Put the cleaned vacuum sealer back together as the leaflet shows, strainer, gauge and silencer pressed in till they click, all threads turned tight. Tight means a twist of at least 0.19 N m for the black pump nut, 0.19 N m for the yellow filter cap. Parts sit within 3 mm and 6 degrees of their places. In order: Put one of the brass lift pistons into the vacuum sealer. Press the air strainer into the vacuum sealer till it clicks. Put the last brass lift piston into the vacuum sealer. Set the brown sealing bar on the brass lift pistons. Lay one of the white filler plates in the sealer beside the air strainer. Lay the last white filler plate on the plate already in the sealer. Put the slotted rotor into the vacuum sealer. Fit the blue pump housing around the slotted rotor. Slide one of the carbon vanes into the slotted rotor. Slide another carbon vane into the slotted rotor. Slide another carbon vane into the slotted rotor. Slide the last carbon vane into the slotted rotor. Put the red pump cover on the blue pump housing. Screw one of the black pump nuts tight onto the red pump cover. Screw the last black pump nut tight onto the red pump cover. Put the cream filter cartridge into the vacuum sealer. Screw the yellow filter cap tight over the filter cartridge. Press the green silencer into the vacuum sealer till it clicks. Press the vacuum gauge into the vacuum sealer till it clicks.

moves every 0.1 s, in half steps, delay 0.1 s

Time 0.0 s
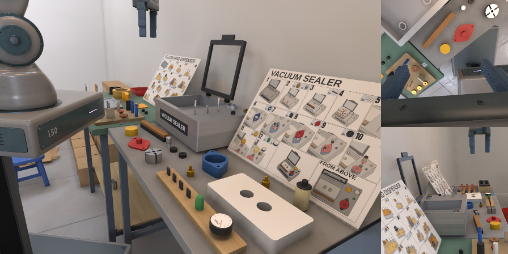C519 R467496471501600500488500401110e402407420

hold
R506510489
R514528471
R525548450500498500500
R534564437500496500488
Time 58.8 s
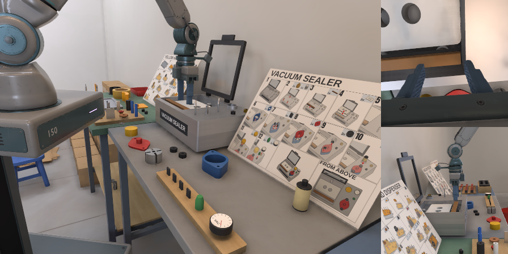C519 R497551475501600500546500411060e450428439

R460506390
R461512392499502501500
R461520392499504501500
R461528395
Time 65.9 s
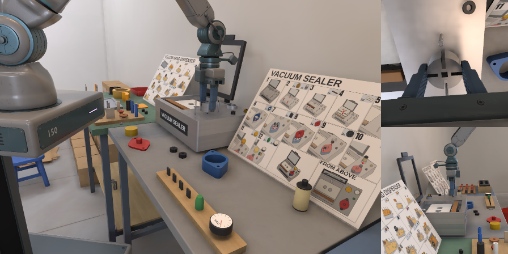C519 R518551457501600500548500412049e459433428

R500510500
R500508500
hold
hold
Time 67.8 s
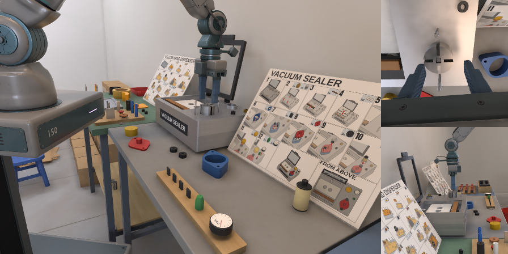C519 R518543453501600500557499418058e456430425

R506490417501442501523
R507508413501438501500
R509524411500436500500
R508540414500438500500
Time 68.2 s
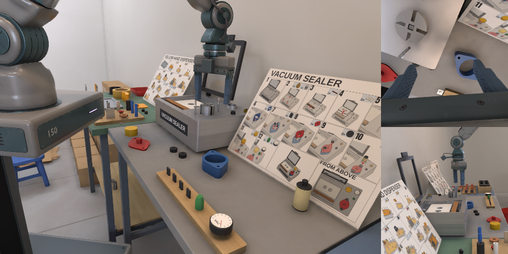C519 R519541435501600500586500449086e455427413

R507558415500440500500
R507580418500442500500
R505592431500450500500
R504594451500462500500
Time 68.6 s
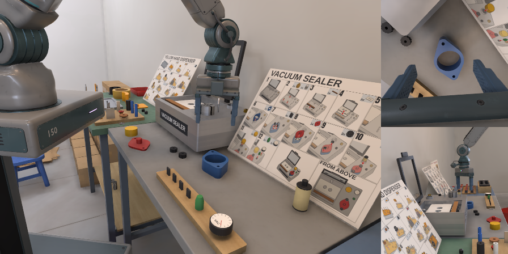C519 R521555418500600500600500490086e460433400

R503582468500476500500
R501566480500486500500
R501544489499492499500
R500520497
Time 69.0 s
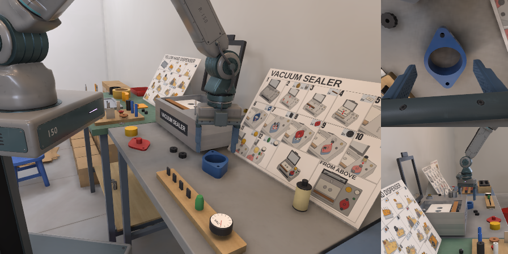C519 R521572411500600501600500507086e468444394

hold
hold
hold
R501514501
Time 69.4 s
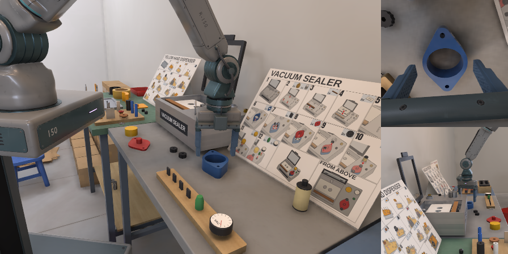C519 R521573411500600500600500508086e469445394

R501528501500502500500
R500534500
R500528500
R501520501
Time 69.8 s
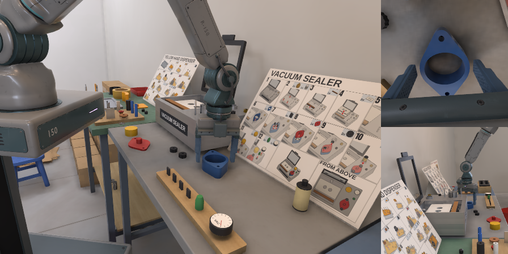C519 R521578411500600500600500507086e471448395

R500514500
R500508500
hold
hold
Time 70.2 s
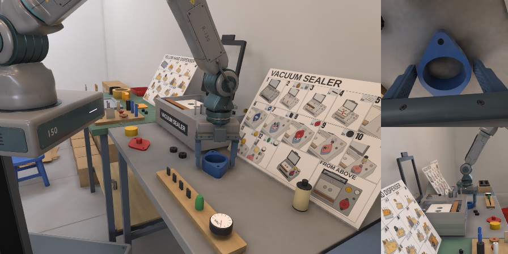C519 R522581411500600500600500507086e473451395

R499500499500500500460
R499498499500500500460
R500498500500500500460
R501498499500500500490
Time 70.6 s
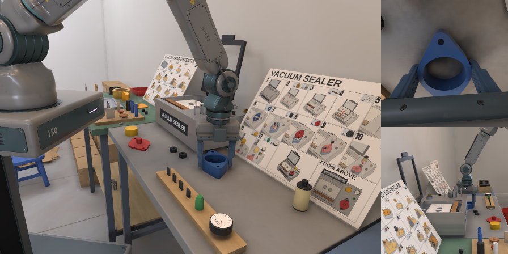C519 R521581411500600500600500507074e473451395

R501498499500500500490
R500498500500500500490
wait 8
R500486500
R500470500
R500438506500504500500
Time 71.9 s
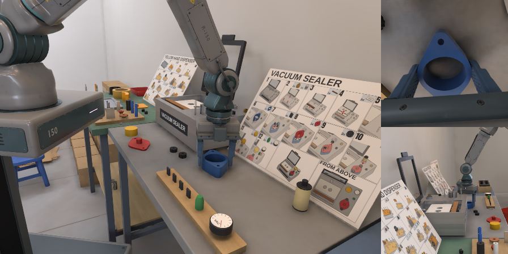C519 R522580411500600500600500507074e473450395

R498408513500510500500
R497390532500522500500
R495386551500536500500
R494394570500548500500
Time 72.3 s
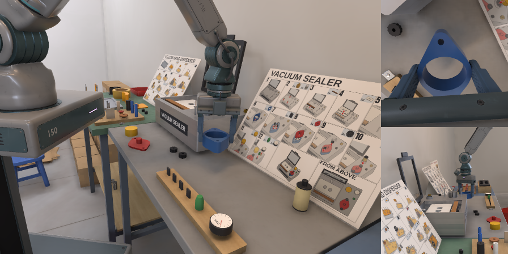C519 R521561416500600500600500495074e465440396

R493406579500556500500
R493422585500562500500
R493436587500562500500
R493450587499562501500
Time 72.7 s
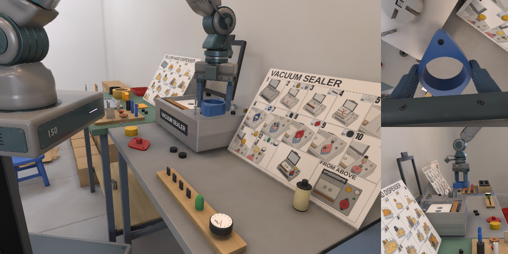C519 R520543433500600500589500454074e456429408

R493462585500562500500
R492478577500556500500
R492490566500548500500
R496502552500538500500
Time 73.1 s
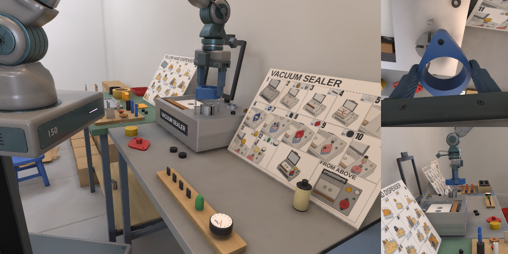C519 R518537450500600500562500422074e453426420

R497510538500528500500
R498508518500516500500
hold
hold
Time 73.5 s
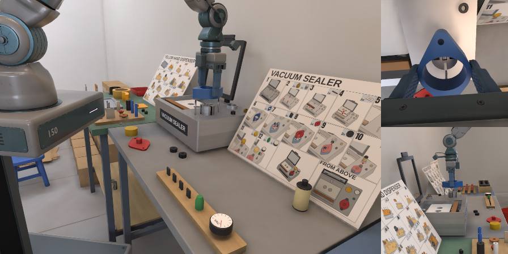C519 R518539457500600500547500412074e454428426

hold
R500496500
hold
hold
R500496500
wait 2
R499498499
R497502500501500499500
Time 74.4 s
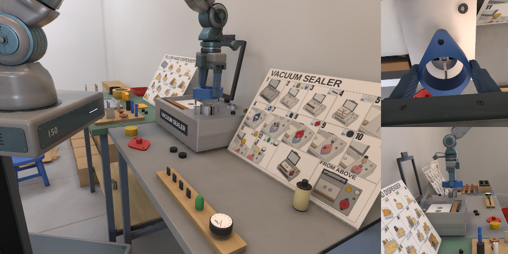C519 R518539457500600500548500412074e454428426

R499506501
R499506501
R500506500
R499508499
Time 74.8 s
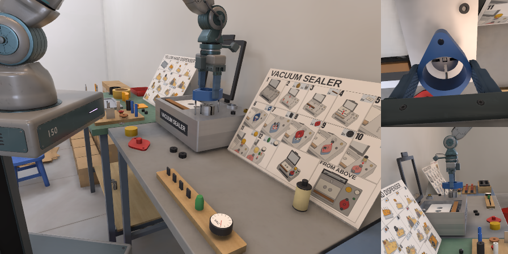C519 R518541457501600500548500412074e455428426

R499508499
R499508499
R499506499
R499508499
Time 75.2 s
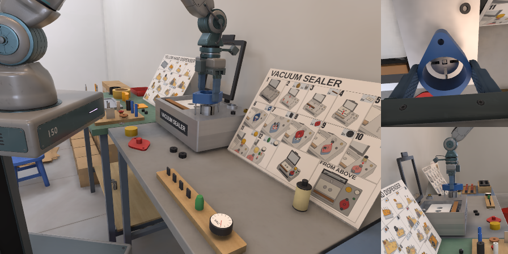C519 R518543457501600500548500412074e456429427

R500508500
R500508500
R500506500
R499506499
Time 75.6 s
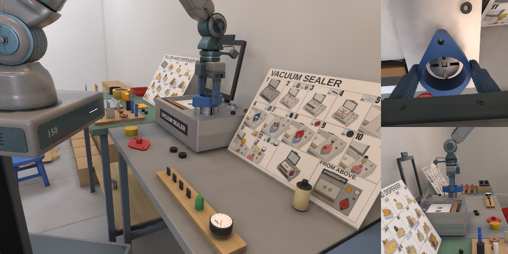C519 R518546457501600500548500412074e457431427

R499506499
R500508500
R499508501
R499508501
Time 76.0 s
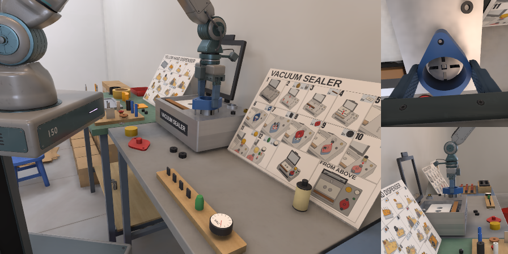C519 R518548457501600500548500412074e458432427

R500506500
R500506500
R500506500
R497508500
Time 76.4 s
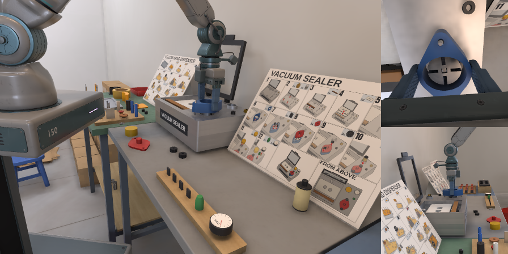C519 R518551457501600500548500412074e459433428

R499508499
R500506500
hold
hold
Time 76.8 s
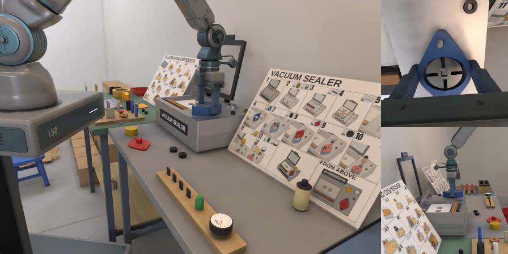C519 R518553457500600500548500412074e460434428

hold
R499500499500500500510
R499500499500500500509
hold
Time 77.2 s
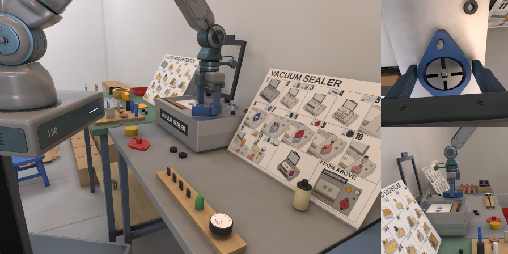C519 R518554457501600500548500412083e460434428

R500500500
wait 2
R500476500
R499450496500502500500
R491438481500514500500
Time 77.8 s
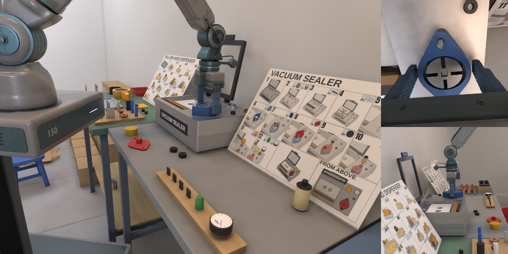C519 R518552457500600500548500412083e460433428

R482442459500528500500
R475460439500542500500
R467478425500554500475
R464494419499558501500
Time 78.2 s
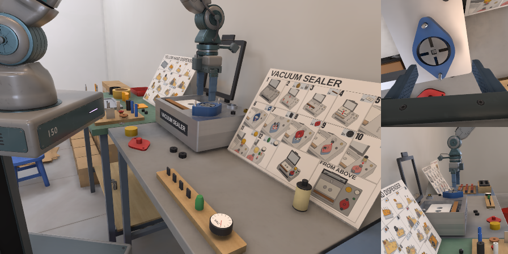C519 R514540449501600500531500405083e451425424

R464504419499558501460
R464514419500558500500
R464520419500558500487
R464526419499558501500
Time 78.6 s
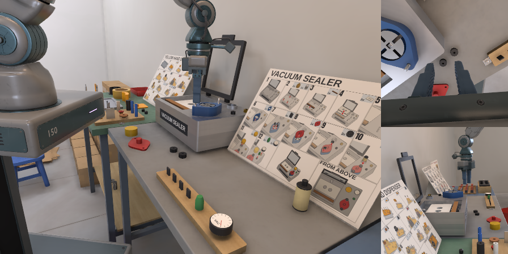C519 R507541432501600500488500401031e445421420

R464532419499558501500
R464540419499558501500
R464546419500558500500
R466560420500558500500
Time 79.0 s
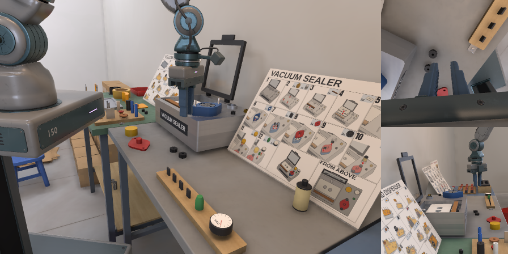C519 R499548415500600499448500415018e444420417

R466570423499556501500
R472574436499546501500
R478572452499536499500
R486562467499524499500
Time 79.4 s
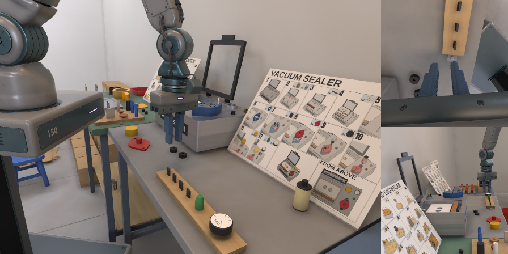C519 R492562400499600499419499441018e452426411

R491548478500514500500
R495526491500506500500
R499508499
hold
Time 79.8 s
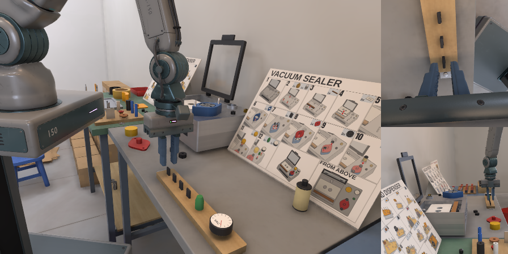C519 R490572394500600499412499452018e459432406

hold
R501506501
R500514503501498499500
R500516503
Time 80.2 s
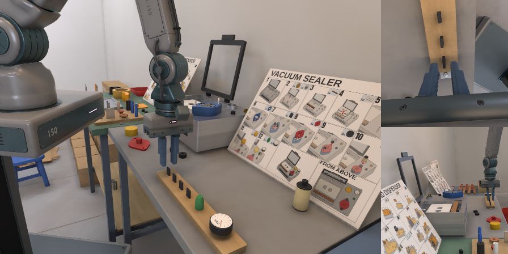C519 R490573395500600499412500452018e460432407

R500512500
R500510500
R500510500
hold
